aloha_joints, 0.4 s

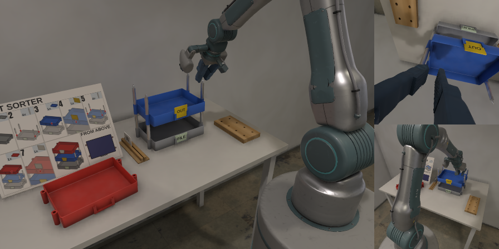R joints -10 19 109 1 19 -1, 646 110 1054, 53 10 -84, -18 98 0, 17. Torso joints 164. Camera -382 499 1465, 83 -27 -49, -31 -95 0
[-0.176, 0.328, 1.901, 0.013, 0.338, -0.014, 0.18, 0.164]

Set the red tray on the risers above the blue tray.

[-0.366, 0.302, 1.959, -0.256, 0.342, 0.376, 0.18, 0.164]
